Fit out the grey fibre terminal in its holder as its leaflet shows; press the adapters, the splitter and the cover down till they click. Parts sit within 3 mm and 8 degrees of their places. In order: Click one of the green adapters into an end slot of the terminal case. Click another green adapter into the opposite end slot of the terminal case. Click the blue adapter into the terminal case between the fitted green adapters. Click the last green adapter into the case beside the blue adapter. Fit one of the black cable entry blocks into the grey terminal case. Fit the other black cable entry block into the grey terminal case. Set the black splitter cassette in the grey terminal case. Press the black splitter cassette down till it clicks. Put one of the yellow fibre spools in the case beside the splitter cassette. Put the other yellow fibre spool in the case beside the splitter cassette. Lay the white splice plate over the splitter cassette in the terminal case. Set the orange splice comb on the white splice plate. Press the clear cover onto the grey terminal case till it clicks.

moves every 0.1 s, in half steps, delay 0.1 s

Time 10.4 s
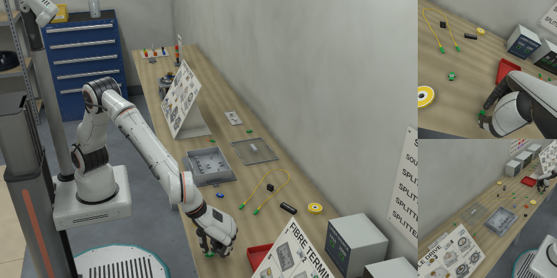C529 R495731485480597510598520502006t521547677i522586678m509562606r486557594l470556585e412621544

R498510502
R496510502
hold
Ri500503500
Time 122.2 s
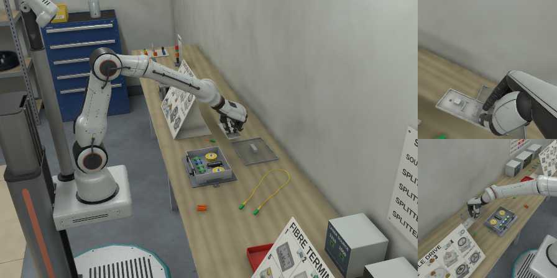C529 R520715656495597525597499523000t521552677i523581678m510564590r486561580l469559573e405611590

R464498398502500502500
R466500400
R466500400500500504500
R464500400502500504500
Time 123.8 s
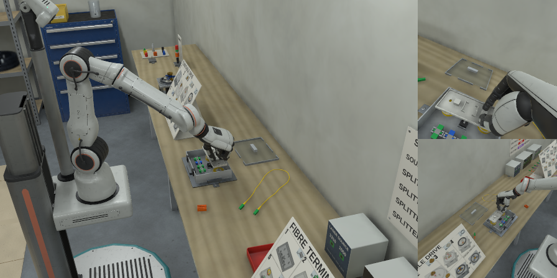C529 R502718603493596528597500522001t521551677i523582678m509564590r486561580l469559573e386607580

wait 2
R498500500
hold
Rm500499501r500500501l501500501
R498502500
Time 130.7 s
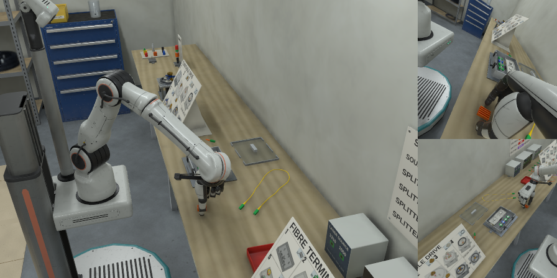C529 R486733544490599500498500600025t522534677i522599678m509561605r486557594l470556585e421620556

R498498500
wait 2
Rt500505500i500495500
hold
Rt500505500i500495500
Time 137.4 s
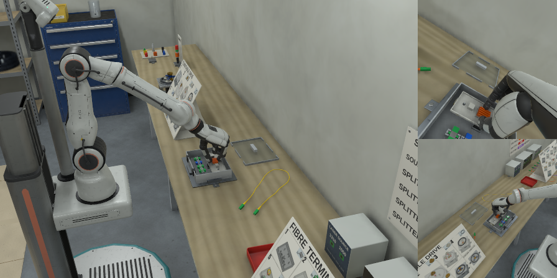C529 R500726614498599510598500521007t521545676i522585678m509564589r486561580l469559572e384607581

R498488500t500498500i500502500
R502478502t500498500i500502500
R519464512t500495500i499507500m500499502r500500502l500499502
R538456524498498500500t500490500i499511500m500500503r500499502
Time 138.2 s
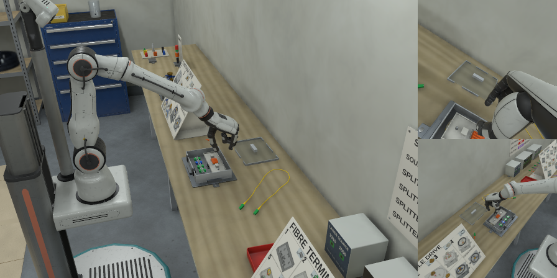C529 R512716622497600508597501523024t521535676i521598678m509562597r486558587l469556578e392608583

R582502559
R582508559500498498500m500501503r500500503l501500502
R577514554498496496500m500501502r499500503l500501502
R567520547m500501502r499500503
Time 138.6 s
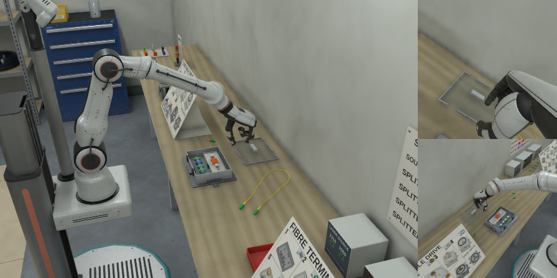C529 R531716635496600506597502525024t521535676i522599678m509560603r486557590l470554582e411613590

R547520533m499501502l500501502
R526516519
R511506507m500501501r500500501
hold
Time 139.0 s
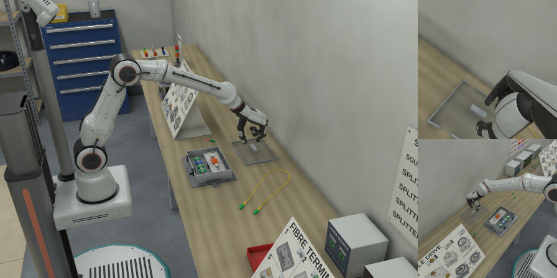C529 R542721643497600505596502527024t521535676i522599678m509561605r486557593l470555585e422619595

R498498498500498498500
hold
hold
hold
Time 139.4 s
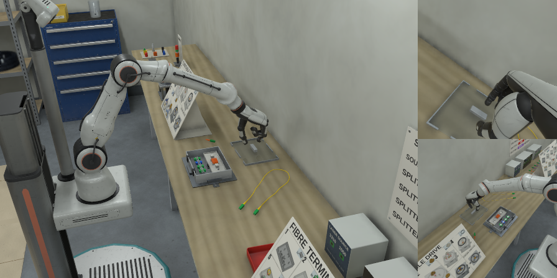C529 R542721643498600505596500528024t521535676i522599678m509562605r486557594l470555585e422619595

hold
hold
R498496498
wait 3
R505510507500502500500
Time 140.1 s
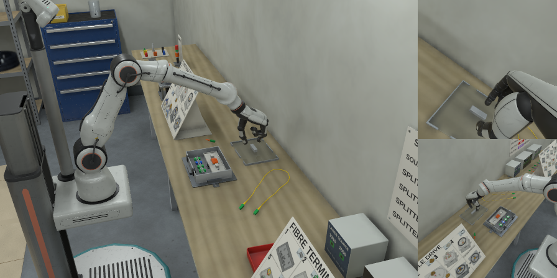C529 R542721643498600505596500528024t521535676i522599678m509562605r486557594l470555585e422619595

R511522511
R509532509
R502532504
R498526500
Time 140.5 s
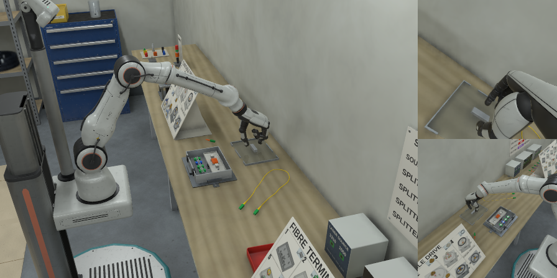C529 R544725645498600505596501527024t521535676i522599678m509562605r486557594l470555585e425621596

R498516500
R500506498
R498502498
R498498498
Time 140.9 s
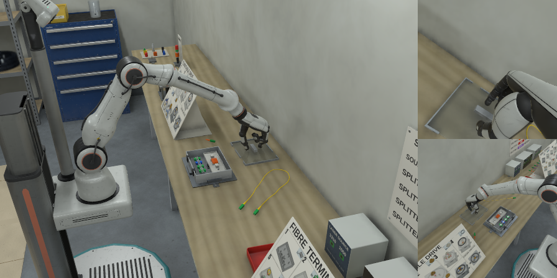C529 R544730645498600505596501527024t521535676i522599678m509562605r486557594l470555585e427622597

hold
Rt500501501i499498500
Rt500503501i499495500
Rt501504500i500495500
Rt500505500i500494500
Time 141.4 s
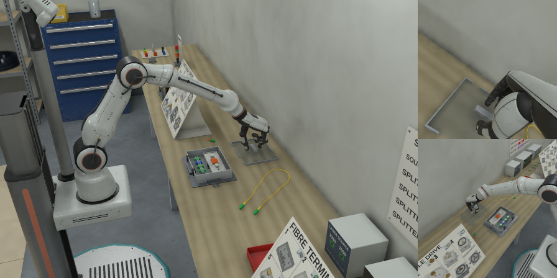C529 R544730645498600505596500527021t521537677i521596678m509562605r486557594l470555585e427622597

Rt500505500i500494500
Rt500504500i500494500
Rt500504500i501493500
Rt500504500i501493500
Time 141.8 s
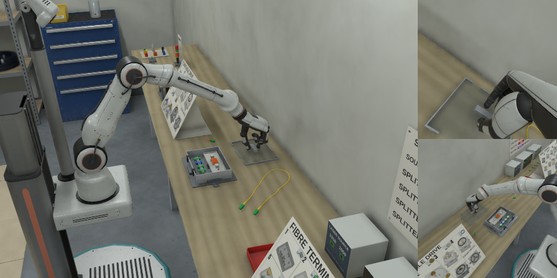C529 R544730645498600505596500527013t521542677i521591678m509562606r486557594l470555585e427622597

Rt500505500i501493500
Rt500505500i501493500
Rt500505500i501492499
Rt500505500i500499499
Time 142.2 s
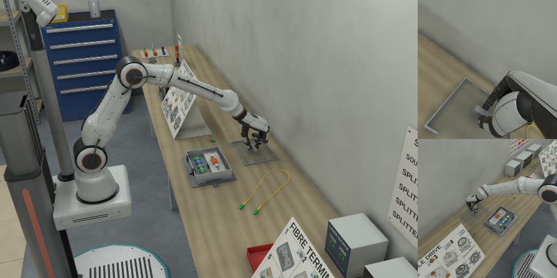C529 R544730645498600506596500527003t522548677i523583679m509562606r486557594l470555585e427622597

Rt500505498i501492497m500500499r500500499l501500499
Rt501514495i503483494m500500496r500500496l501501497
Rt502522492i504474491m500499495l501500496
Rt502524491i504474490m500500495r500500496l501501496
Rt502525491m500500495r500500496l501501496
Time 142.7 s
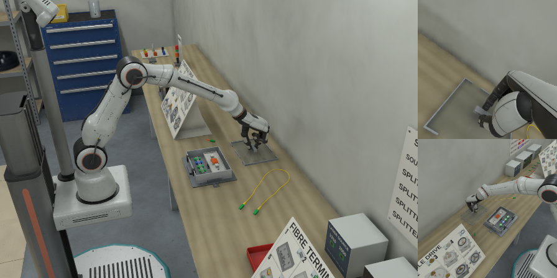C529 R544730645498600505596500527001t522549676i523580678m509562602r486557591l470556582e427622597

Rm500500496r500501496
Rm500500496r500501496l500501497
Rm500500496r500501496l500501497
Rm500500496r500501496l500501497
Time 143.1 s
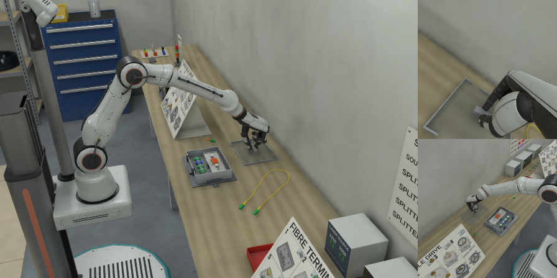C529 R544730645498600506596500527001t521549676i523580678m509562596r486558586l470557577e427622597

R498496500m500500496r500501496l500501497
R498488500m500501496l500501497
R498476498r499502498
R493456493
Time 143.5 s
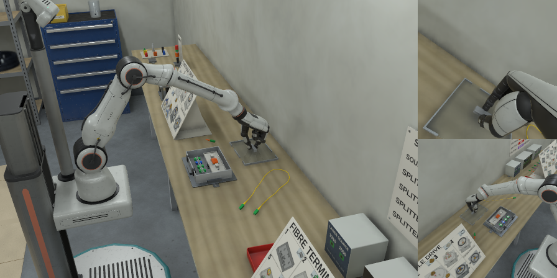C529 R544729645498600505596500527001t521549676i523580678m509563591r486559581l469559573e426622597

R483442486
R455444471
R428456454
R414466443500502502500
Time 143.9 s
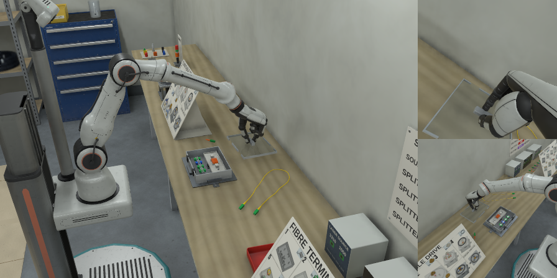C529 R539719642498600505596500527001t521549676i523580678m509563590r485560580l469559572e419617594

R408476438500502502500
R406486440
R408490440
R410492440
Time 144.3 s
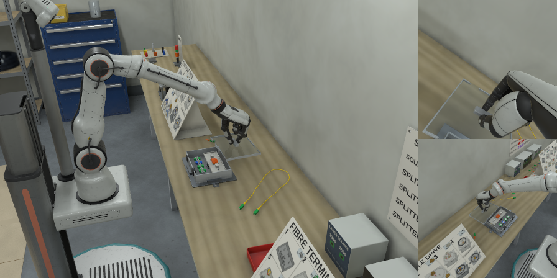C529 R520714630500600506597499526001t521549676i523580678m509563590r485560580l469559572e399609586

R408492440498502504500
R410492442
R419494447
R447506464t504524491m500501499r500501499
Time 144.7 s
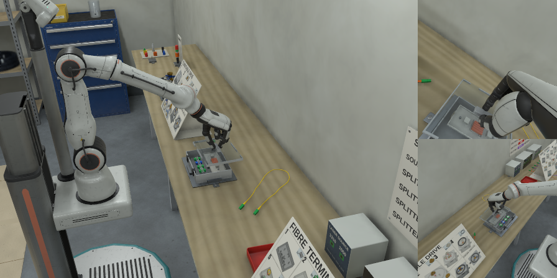C529 R500712617500600506597499524001t521549676i523580678m509563590r485560580l469559572e377607579

R474518481
R493516493
R498504498500500504500
hold
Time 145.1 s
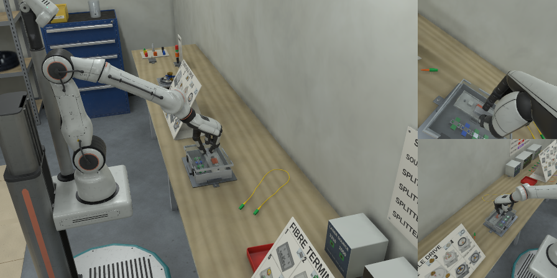C529 R493714612499600505597500525002t521549676i523580678m509564589r486561580l469559572e371608578

hold
hold
R500500500
R500504500500502498500
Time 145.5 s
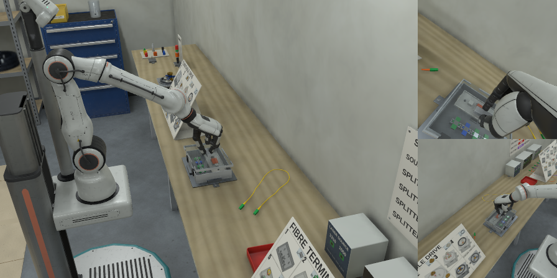C529 R493714612498600505597501524002t521549676i523580678m509564589r486561580l469559572e371608578

R498510500501506494500
R496512500503506492500
R496514500503506494500
R498512498
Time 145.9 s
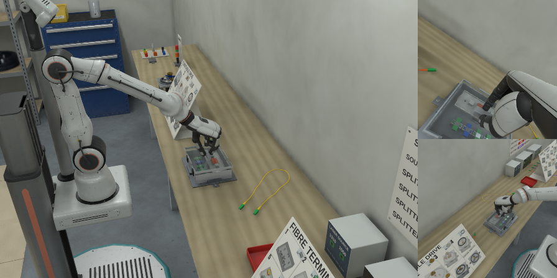C529 R493717612502600507598497521002t521549676i523580678m509564589r486561580l469559572e370608578

R500510498
R502510498
R500512498
R498516498
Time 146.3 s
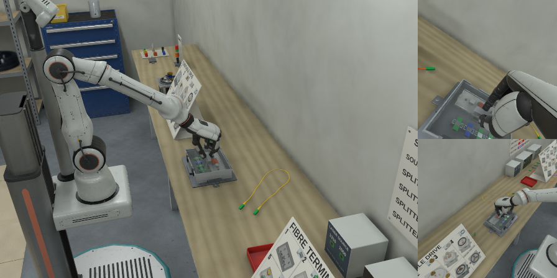C529 R493720612502600507598497520002t521549676i523580678m509564589r486561580l469559572e371608578

R498520498
R498526500
R498534500
R498538500
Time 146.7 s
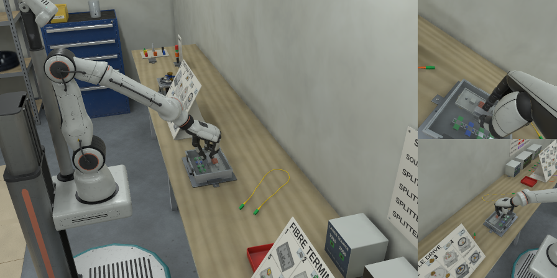C529 R493721612503600507598496520002t521549676i523579678m509564589r486561580l469559572e372607579

hold
hold
R498532500t502519495i503482493
R498526500t501506498i501494498
R498520500t500499500i500501500
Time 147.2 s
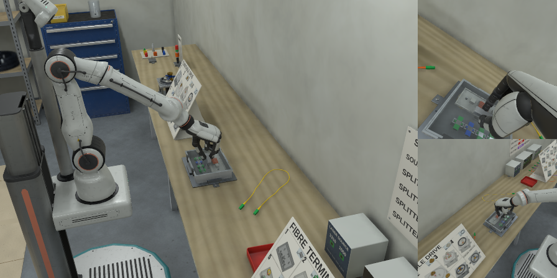C529 R493721612502600507598496520002t521548676i523579678m509564589r486561580l469559572e373607579

R496512500t500499500i500502500
R496506500t500498500i500503500
R498498500t500497500i499503500
R498488500t500493500i499507500m500499502r500499502l500499502
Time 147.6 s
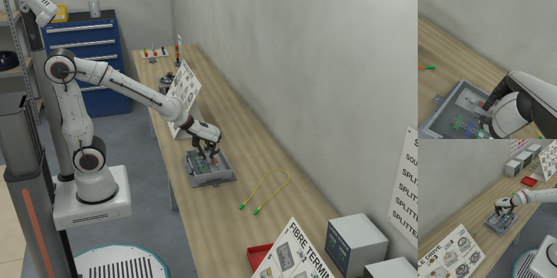C529 R493721612502600507598497520004t521547675i523581678m509564589r486561580l469559572e372608578

R498474496t500488501i498515500m500501505r500500505
R501458474t500485501i499518500m500500507r500498505l501497507
R503446450t500483501i499518500m500495508r500497509l501499504
R503440432t500487500i500513500m499498509l502497505
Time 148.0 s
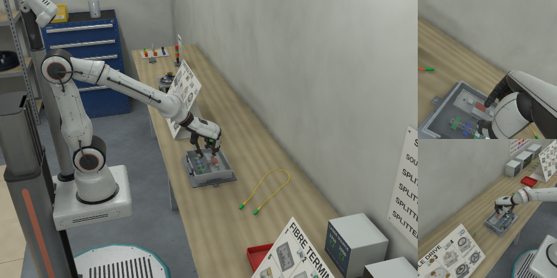C529 R493716610503600506598496520025t521534676i521596678m510564594r486560584l469557576e369608578

R502440420t500494500m499500507r500499507l501498504
R503440416t500499500m500501505r500500503
R503442414r500500502l500500502
R505444418m500500501l500501502
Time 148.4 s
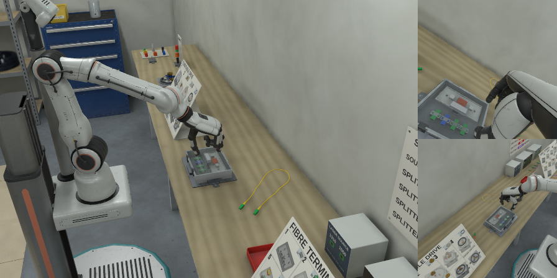C529 R493703594503600507598496520042t521523676i521609678m509562604r486557593l470554582e362609581

R504450426
R502464446l501501502
R502478466
R502490484
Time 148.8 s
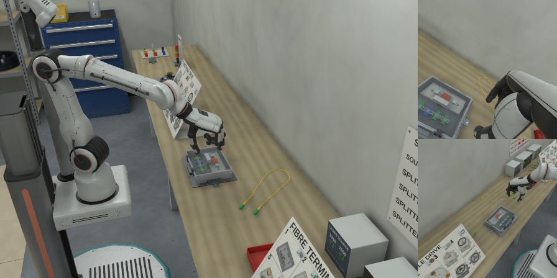C529 R494692578503600507598495520041t521523676i521609678m509562605r486557594l470555584e362609584

hold
hold
hold
hold
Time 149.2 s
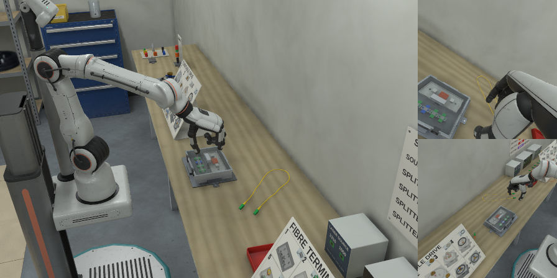C529 R494691576502600507598496520041t521523676i521609678m509562605r486557594l470556585e363609584

R500502500
hold
hold
hold
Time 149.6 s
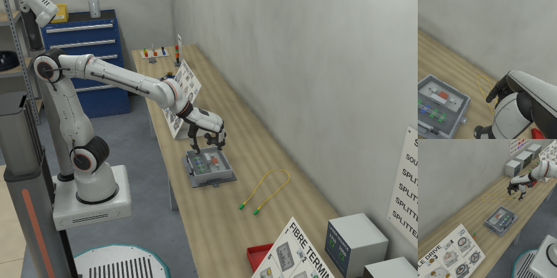C529 R494691576502600506598496520041t521523676i521609678m509562605r486557594l470556585e363609584

hold
hold
hold
hold
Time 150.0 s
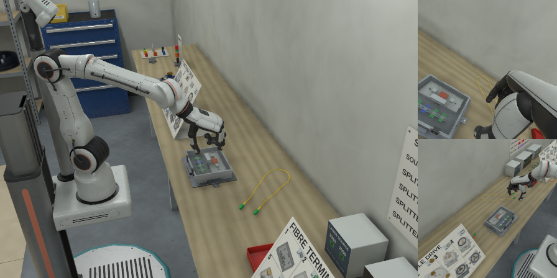C529 R494691576502600506598496520041t521523676i521609678m509562605r486557594l470556585e363609584

hold
hold
hold
hold
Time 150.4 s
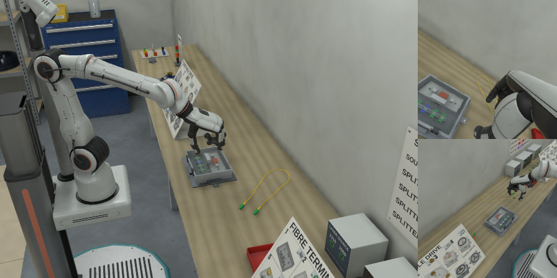C529 R494691576502600506598496520041t521523676i521609678m509562605r486557594l470556585e363609584

done
